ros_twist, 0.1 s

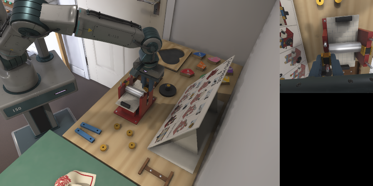R 486 412 157, -3 6 -100, -92 -40 1, 20. Base. Camera 963 11 753, -56 42 -71, 58 82 3

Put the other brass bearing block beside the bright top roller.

twist: {linear: {x: -0.006, y: 0.003, z: -0.023}, angular: {x: 0.00, y: 0.00, z: 0.00}}
gripper: {position: 0.000}
cmd_vel: {linear: {x: 0.000, y: 0.000}, angular: {z: 0.00}}
